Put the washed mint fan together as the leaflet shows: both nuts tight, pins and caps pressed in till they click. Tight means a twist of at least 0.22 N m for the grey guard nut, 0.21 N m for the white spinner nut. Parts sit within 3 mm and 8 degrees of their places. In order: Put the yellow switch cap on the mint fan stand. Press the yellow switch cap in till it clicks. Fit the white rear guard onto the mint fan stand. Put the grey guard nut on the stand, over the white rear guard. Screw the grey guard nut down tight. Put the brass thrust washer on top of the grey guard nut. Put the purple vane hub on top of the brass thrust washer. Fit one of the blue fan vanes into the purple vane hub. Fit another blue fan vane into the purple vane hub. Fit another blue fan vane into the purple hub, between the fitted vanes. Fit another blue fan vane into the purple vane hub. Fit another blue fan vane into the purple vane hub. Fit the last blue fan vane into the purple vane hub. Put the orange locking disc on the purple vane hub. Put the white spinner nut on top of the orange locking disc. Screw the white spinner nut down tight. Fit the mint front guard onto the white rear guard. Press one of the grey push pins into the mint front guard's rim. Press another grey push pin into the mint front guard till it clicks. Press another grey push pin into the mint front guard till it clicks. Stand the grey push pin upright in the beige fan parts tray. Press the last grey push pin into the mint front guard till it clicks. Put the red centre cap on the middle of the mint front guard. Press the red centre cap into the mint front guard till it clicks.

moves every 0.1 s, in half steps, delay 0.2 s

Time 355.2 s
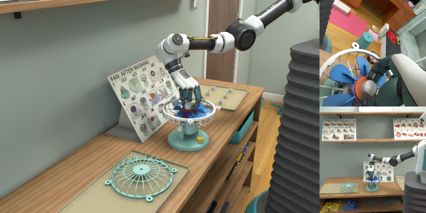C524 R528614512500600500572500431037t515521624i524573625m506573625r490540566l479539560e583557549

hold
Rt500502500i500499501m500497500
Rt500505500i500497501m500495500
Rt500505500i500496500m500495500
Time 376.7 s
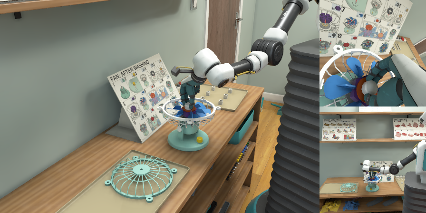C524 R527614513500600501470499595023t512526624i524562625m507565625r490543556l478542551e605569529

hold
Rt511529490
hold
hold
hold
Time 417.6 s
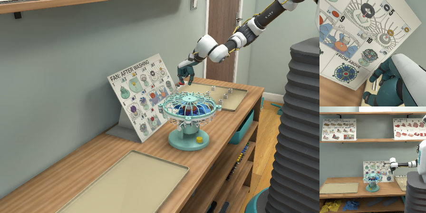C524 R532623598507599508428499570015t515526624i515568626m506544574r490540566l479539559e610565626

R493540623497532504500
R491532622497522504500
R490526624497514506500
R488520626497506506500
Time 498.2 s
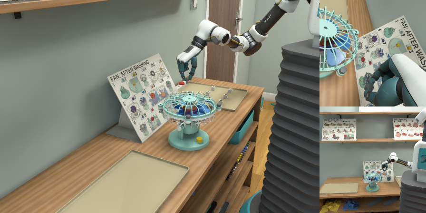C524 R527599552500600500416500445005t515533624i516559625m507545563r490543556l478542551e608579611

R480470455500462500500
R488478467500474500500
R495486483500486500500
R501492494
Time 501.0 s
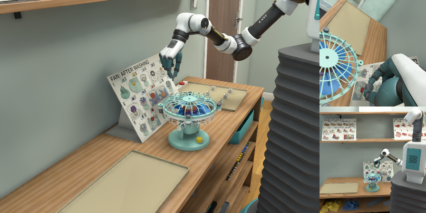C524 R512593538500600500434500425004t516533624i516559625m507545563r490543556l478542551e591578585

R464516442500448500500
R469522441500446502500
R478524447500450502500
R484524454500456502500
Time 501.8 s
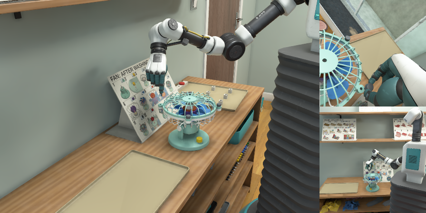C524 R501602518500600500491500400004t516533624i516559625m507545563r490543556l478542551e576568558

R504518501502500500500
hold
hold
hold
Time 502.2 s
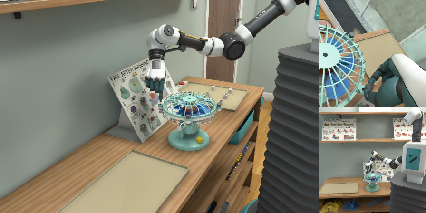C524 R500607517500600500494500400004t516533624i516559625m507545563r490543556l478542551e576568557

R502496498
hold
R502498498
R503502496
R503504496
R502504498
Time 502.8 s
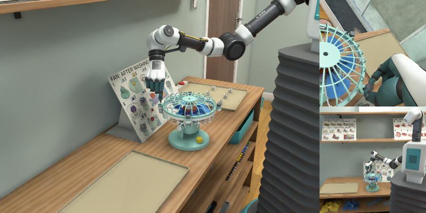C524 R500608517500600500494500400004t516533624i516559625m507545563r490543556l478542551e576568556

R502504498
R502504498
R502502498
hold
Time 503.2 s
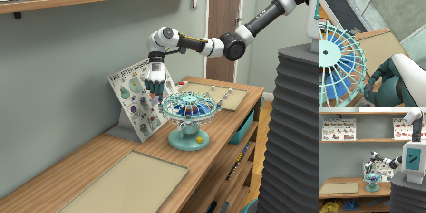C524 R500610517500600500494500400004t516533624i516559625m507545563r490543556l478542551e576568556

hold
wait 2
R506498499
hold
Ri501491498
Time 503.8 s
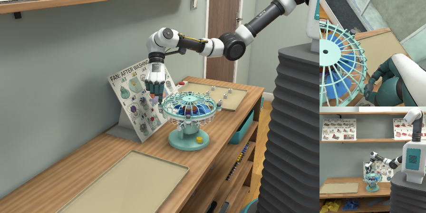C524 R500610517500600500494500400004t516533624i516559625m507545563r490543556l478542551e576569556

R502496498
hold
Rt502513496i502488496m500500501
R504502501t503521492i504479491r500500501l500499501
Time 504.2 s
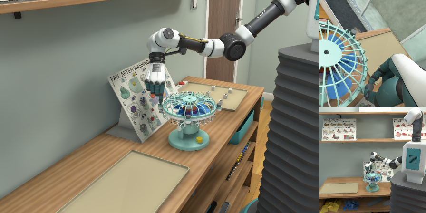C524 R500610517500600500494500400004t516533624i516560626m507545562r490543556l478542551e576569556

R504506501t503525489i504475488l500499500
R504510501t503527489i503473488
R502512498r500500499
R502512498m500500499
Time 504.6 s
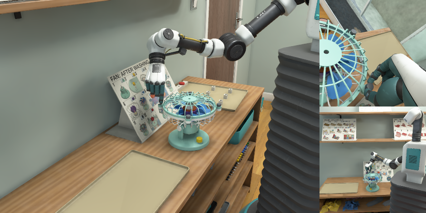C524 R500611517500600500494500400002t516535623i519559625m507545563r490543557l478541551e576569556

R504512499t505526489l501501500
R504516501
R504518501
R504516501
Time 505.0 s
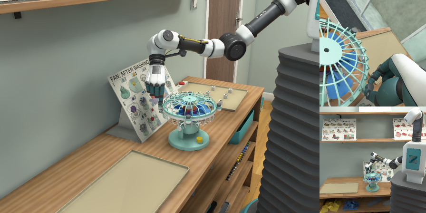C524 R500612517499600500494500400003t516535624i517559626m507545563r490543556l478542551e576569556

hold
R504504501
R504500499
R504496499
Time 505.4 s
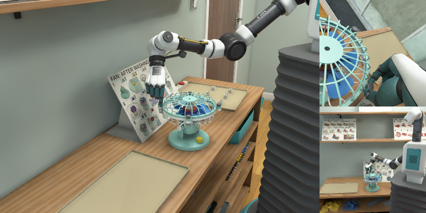C524 R500613517499600500494500400003t517535624i517559626m507545563r490543556l478542551e576569556

R504494499
R504494501
Rt503519493i502481492
Rt502511497i500488496
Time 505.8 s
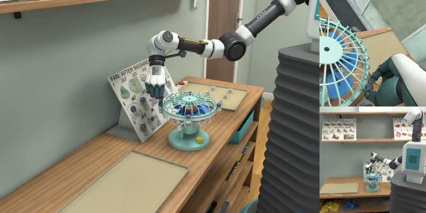C524 R500612517500600500494500400003t517534624i517559626m507545562r490543556l478542551e576569556

R504494499
Rt502509497i501491497
Rt501504499i501497499
Rt500499500i501501500
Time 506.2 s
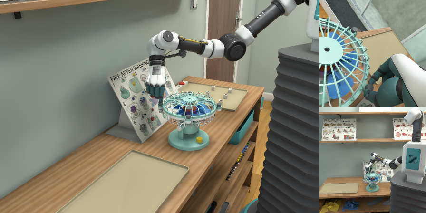C524 R500612517500600500494500400005t516533624i516560626m507545562r490543556l478542551e576569556

Rt500497500i500503500
Rt500496500i500504500
Rt499493500i499508500m500499505r500498503l500498502
Rt499495500i499506500m500499504r500497504l500499503
Rm500499507r500500505l501498506
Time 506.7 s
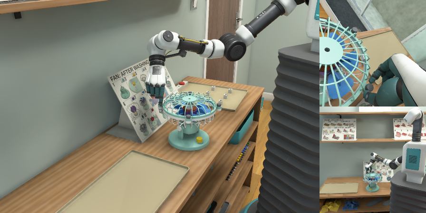C524 R500612517500600500494500400014t516527624i516567626m507544565r490542558l478541552e576569556

Rr500499503l500499503
Rm500501504r500500502
R502494500m500500502r500500502l500500502
R502486500m500500502r500501503
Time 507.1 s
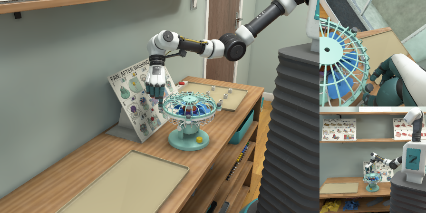C524 R500612517500600500494500400016t515525624i515569626m507544571r490541562l478540556e576569556

R504478501m499500502r500500502
R504472499m499500502r500500502l500500502
R504474499m500500502
R502482498r500499501
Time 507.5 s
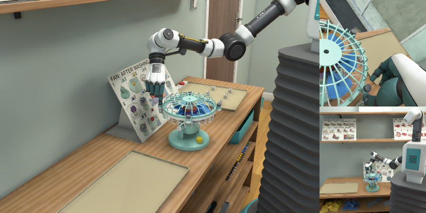C524 R500608517500600500494500400016t515525624i515569626m506544573r490541565l478540559e576569556

Rr500499501
hold
hold
R505490517500512500500t500489500i500510499
R507482536500528500500
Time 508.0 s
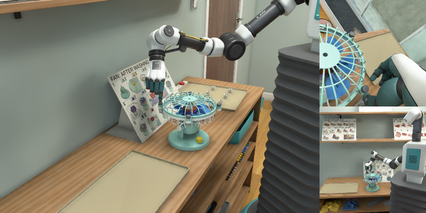C524 R500607517500600500494500400016t515525624i515569626m506544574r490540566l478540560e576568556

R511476559500542500500i500508500
R513472572500552500500
R513470580500558500500
R515470580500562500500
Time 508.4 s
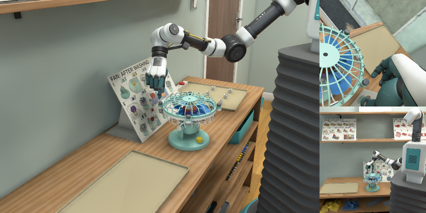C524 R502603528500600500467500406032t515515624i515579625m506544574r490540566l478540560e582574569

R519480579500560500500
R525492574498558500500
R532510575500560500500
R540524579500564500500
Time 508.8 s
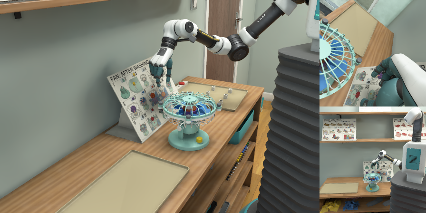C524 R505600545500600500430500429032t515514624i515579626m506544574r490540566l478540560e592576590

R549536583500566500500
R552542581500566500500
R556550580500566500500
R556554578500564500500
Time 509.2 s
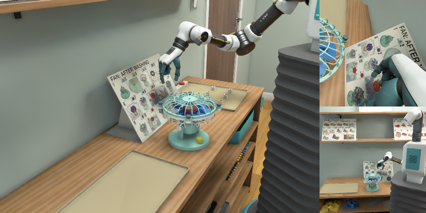C524 R515607562500600500405500468032t515514624i515579626m506544574r490540566l478540560e607573609

R558560578500566498500
R558562580500566498500
R559564587500566500500
R555564594500564500500
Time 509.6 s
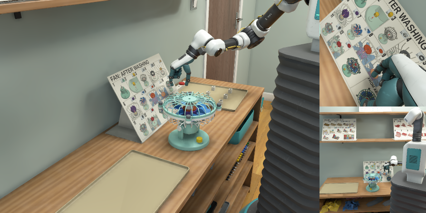C524 R527619579500600500401500515032t515514624i515579626m506544574r490540566l478540560e620570619

R550560601500562500500
R545554606500556498500
R533546612500548498500
R521536616500538500500
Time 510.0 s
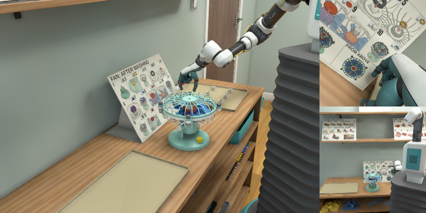C524 R537631597499600499414500551032t515514624i515579626m506544574r490540566l478540560e628564626

R506522617502524500500
R494510617502512500500
R483502619
R480498625
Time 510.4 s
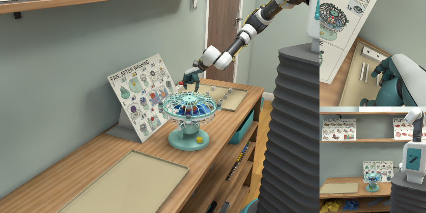C524 R541638622500600500428500570032t515514624i515579626m506544574r490540566l478540560e623548635

R478494626
R479494622500498500500
R483494611
R486494595
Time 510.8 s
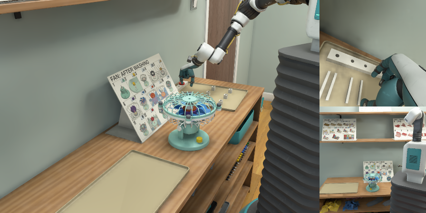C524 R536639651500600499429500570032t515514624i515579626m506544574r490540566l478540560e616537637

R491496570
R495496546
R500496520
R499496504
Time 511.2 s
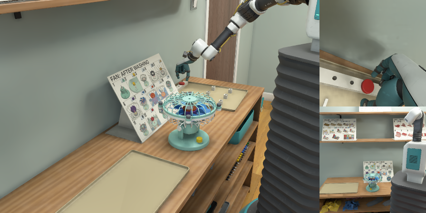C524 R533639668500600499428500570032t515514624i515579626m506544574r490540566l478540560e616543635

hold
hold
hold
hold
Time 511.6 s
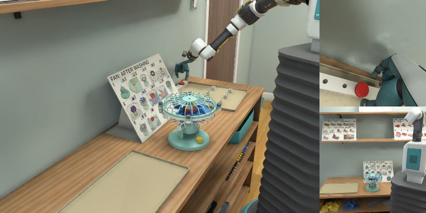C524 R533639669500600499428500570032t515514624i515579626m506544574r490540566l478540560e617544635

R501492494
hold
R501492494
hold
hold
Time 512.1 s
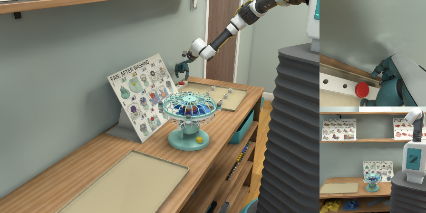C524 R533639669499600499428500570032t515514624i515579626m506544574r490540566l478540560e616544635

hold
R500510498502498498500
R500524498
R501530496
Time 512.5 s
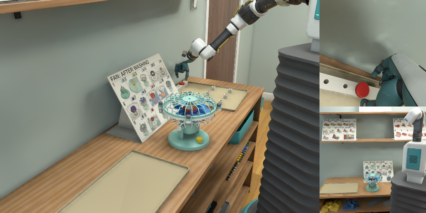C524 R533639669500600500428500569032t515514624i515579626m506544574r490540566l478540560e617546634

R501522496
R501518496
R501512496
R503506496
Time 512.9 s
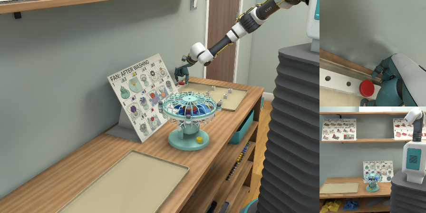C524 R533646669500600500428500569032t515514624i515579626m506544574r490540566l478540560e617555629

hold
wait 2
Rt500506500i500495500
hold
Ri500495500
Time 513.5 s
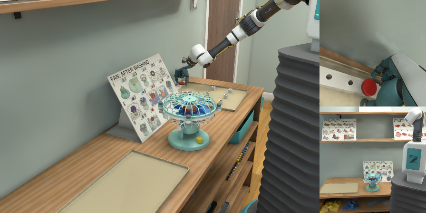C524 R533647669500600500428500569032t515515624i515579626m506544574r490540566l478540560e617557628

Rt500504500i500494500
Ri500494500
Rt500503500i500494500
Rt500504500i500494500
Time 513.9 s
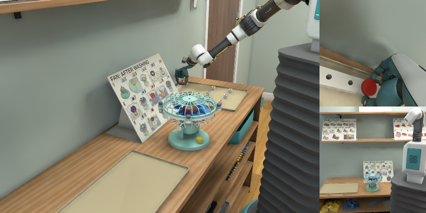C524 R533647669500600500428500569021t516522624i515571626m506544574r490540566l478540560e617557628

Rt500501500i500497499
Rt500505499i501494498m500500499r500500499l501500499
Rt500510498i501490497m500500497r500500497l501500497
Rt500512497i501489497
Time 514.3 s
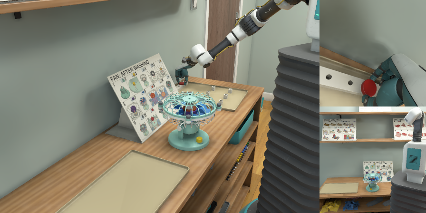C524 R533647669500600500428500569019t515522625i515569626m506544574r490540566l478540559e617557628

Ri501489497m500500497r500500497l501500497
Rm500500497r500500497
Rt501511498m500500497r500500497l500500498
Rm500500497r500500497l500500498
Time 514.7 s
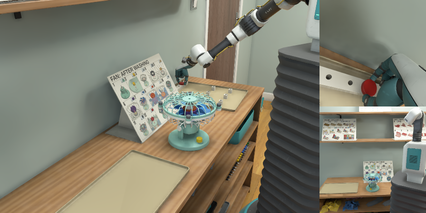C524 R533647669500600500428500569018t515523624i515568625m507544571r490540562l479540556e617557628

hold
R501490496m500500497r500501497l500501498
R501484496
R501480496m500500497l500501498
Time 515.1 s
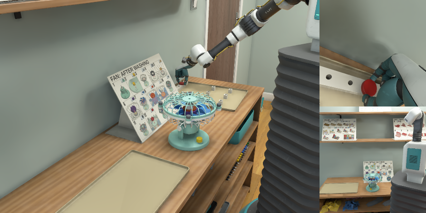C524 R533647669500600500428500569018t515523624i515568625m507544567r491540559l479540553e617557629

R501478496r499501499
R503474496
R503468496i502489498m500501499r499501499l500501499
R501470496
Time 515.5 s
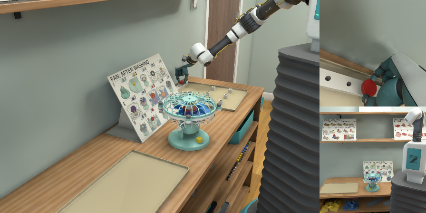C524 R533644669500600500428500569018t515523624i515568625m507544564r490541557l479541552e617552631

hold
Rr500502499
hold
hold
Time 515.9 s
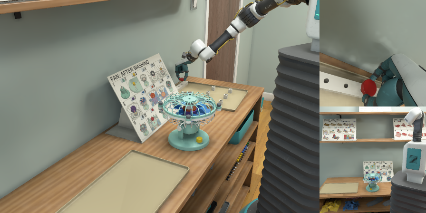C524 R533640669500600500428500569018t515523624i515568625m507545563r490543556l478542551e617547634

R503490476500502500500
R503486452
R504482425500504500500
R506478407500506500500
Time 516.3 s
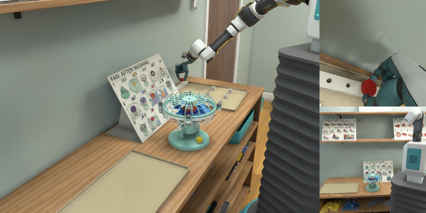C524 R533639665500600500428500570018t515523624i515568625m507545563r490543555l478542551e617544635

R506476393500506500500
R505476387500506498500
R506474385500506498500
R504474383
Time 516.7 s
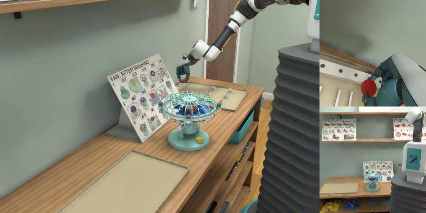C524 R533636644500600501431499573018t515523624i515568625m507545563r490543555l478542551e614537637

R504472385498502500500
R504470385498500500500
R503466387500492500500
R501462388500484498500
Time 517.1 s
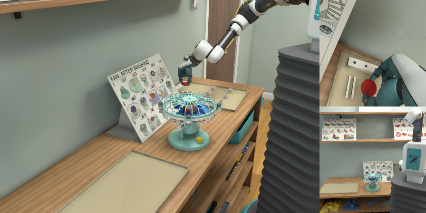C524 R534630617500600500432500574018t515523624i515568625m507545563r490543555l478542551e617547634

R498454394500474498500
R496450395500468500500
R495444397500462500500
R495442397498458500500
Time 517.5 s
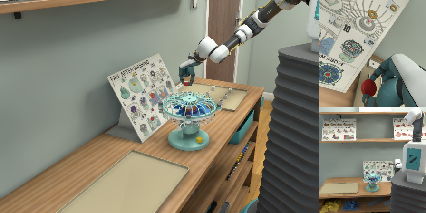C524 R534622598500600501421500562018t515523624i515568625m507545563r490543555l478542551e621561626

R497440400500454500500
R497442400500450500500
R493444397500448500500
R492448393498448500500
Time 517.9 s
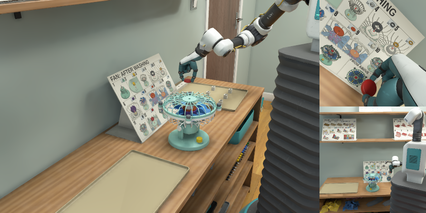C524 R532608575500600501404500528018t515523624i515568625m507545563r490543555l478542551e620571618

R494458391500448500500
R493464387500446500500
R494472385500446500500
R492478382500446500500
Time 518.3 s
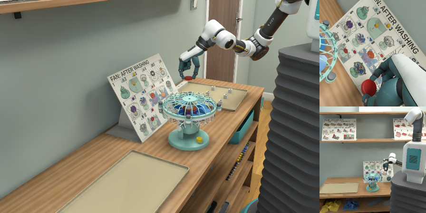C524 R531601555500600500400500496018t515523624i515568625m507545563r490543555l478542551e616585596

R494488383500448500500
R494494385500450500500
R494500393500452500500
R494502403500456500500
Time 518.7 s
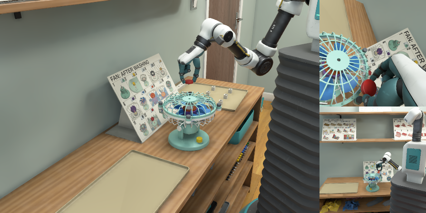C524 R529598528500600500410500456018t515523624i515568625m507545563r490543555l478542551e612592567

R497504422500466500500
R499508443500476500500
R502514470500486500500
R502518488
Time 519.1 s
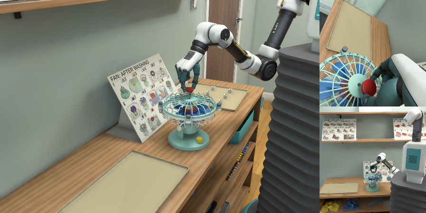C524 R528600514501600501422501438018t515523624i515568625m507545563r490543555l478542551e610591551

R502514498
hold
hold
hold
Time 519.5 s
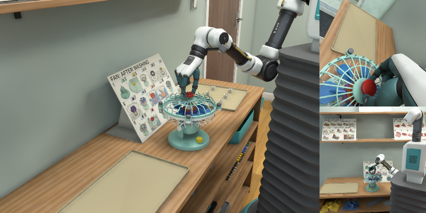C524 R527603513501600501423501436018t515523624i515568625m507545563r490543555l478542551e611591550

R502498498
hold
R504498499498500502500
R506500499
R506504501
R504506499t502512498i501489497
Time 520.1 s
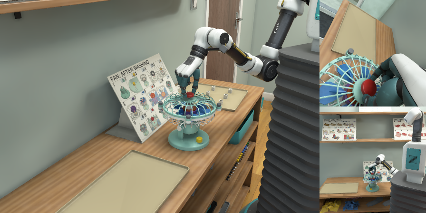C524 R528603513500600500423500436018t515523624i515568625m507545563r490543555l478542551e611592551

R502506498
R502506498
hold
hold
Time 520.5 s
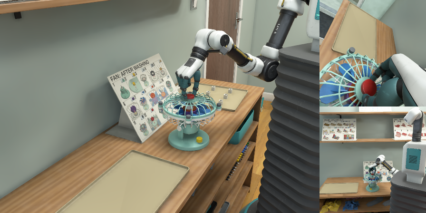C524 R528605513500600500423500436018t516523624i515568625m507545563r490543555l478542551e612592551

hold
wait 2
R502498500
hold
Rt500511497
